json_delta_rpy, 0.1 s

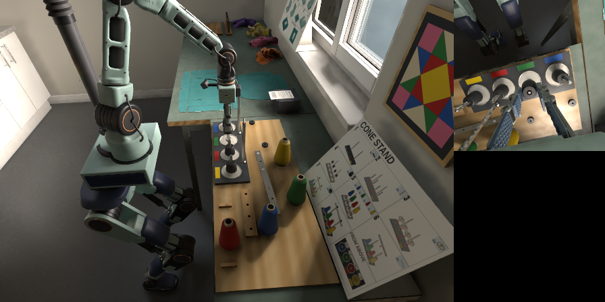R 385 139 115, -1 -1 -100, 0 100 -1, 35. Base. Camera 352 -696 727, 2 74 -67, 100 -6 -3

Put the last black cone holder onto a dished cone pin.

{"arm": {"position": {"x": -0.1, "y": 0.1, "z": -9.0}, "grip": 0.18}}
